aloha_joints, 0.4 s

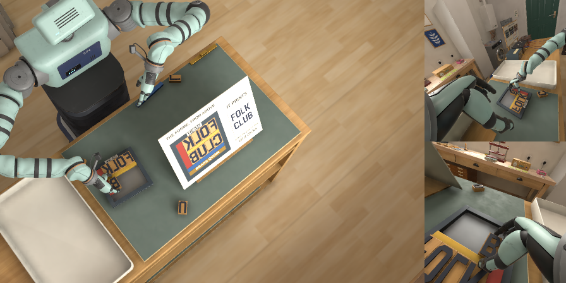R joints 84 74 -85 112 78 -46 99, 530 -176 49, -10 47 -88, 98 -11 -17, 36, tips 13 6 105, 12 74 105, 6 36 59. L joints 101 68 -46 110 136 -86 72, 420 62 362, -25 -35 -90, -82 58 0, 42, tips 13 -2 104, 13 -76 106, 5 -37 62. Torso joints 219. Base. Camera 1060 -242 1814, -23 25 -94, 64 77 6
[1.771, 1.181, -0.802, 1.920, 2.366, -1.501, 1.265, 0.52, 0.013, -0.002, 0.104, 0.013, -0.076, 0.106, 0.005, -0.037, 0.062, 1.461, 1.295, -1.492, 1.958, 1.366, -0.807, 1.731, 0.45, 0.013, 0.006, 0.105, 0.012, 0.074, 0.105, 0.006, 0.036, 0.059, 0.219, 0.000, 0.000, 0.000]

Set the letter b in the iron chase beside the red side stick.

[1.770, 1.181, -0.802, 1.918, 2.366, -1.501, 1.262, 0.52, 0.013, -0.002, 0.104, 0.013, -0.076, 0.106, 0.005, -0.037, 0.062, 1.520, 1.255, -1.462, 1.912, 1.398, -0.867, 1.826, 0.54, 0.013, 0.001, 0.104, 0.012, 0.077, 0.105, 0.006, 0.036, 0.061, 0.219, 0.000, 0.000, 0.000]
